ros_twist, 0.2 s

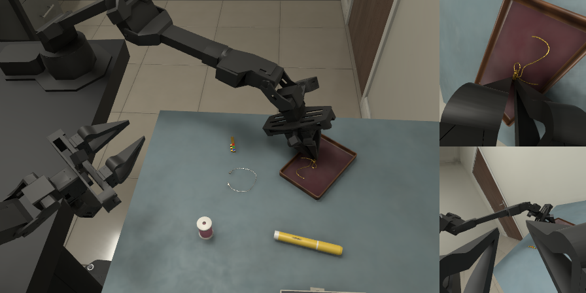R 365 57 216, 69 72 5, 72 -67 -18, 40. L 695 176 17, 49 -23 -84, -77 34 -54, 4. Camera 556 -312 633, -9 63 -77, 100 6 -7

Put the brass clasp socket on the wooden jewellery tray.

right_twist: {linear: {x: 0.000, y: 0.000, z: 0.000}, angular: {x: 0.00, y: 0.00, z: 0.00}}
right_gripper: {position: 0.040}
left_twist: {linear: {x: 0.005, y: -0.002, z: -0.002}, angular: {x: -0.01, y: -0.03, z: 0.00}}
left_gripper: {position: 0.000}
